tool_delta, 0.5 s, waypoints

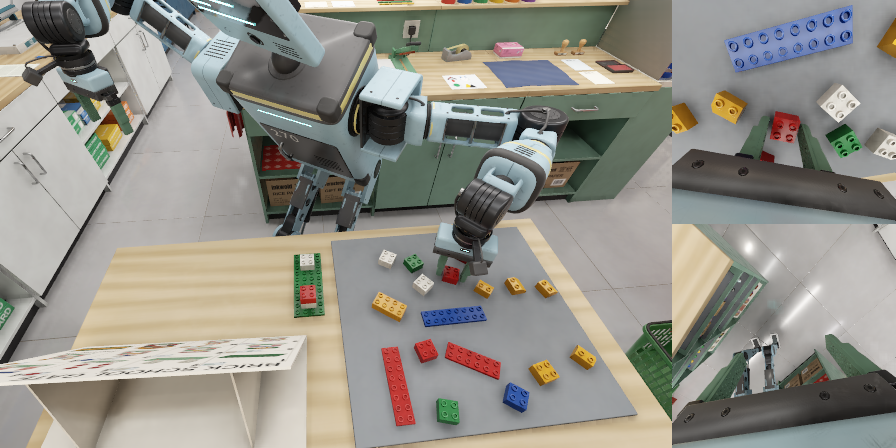R -534 405 702, 0 100 0, -87 0 49, 110. L 258 600 410, -1 100 -1, -94 0 34, 41. Base. Camera 625, 0 73 68, 100 0 0

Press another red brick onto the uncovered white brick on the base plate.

R500500500 L500500501500500500461 B500500500
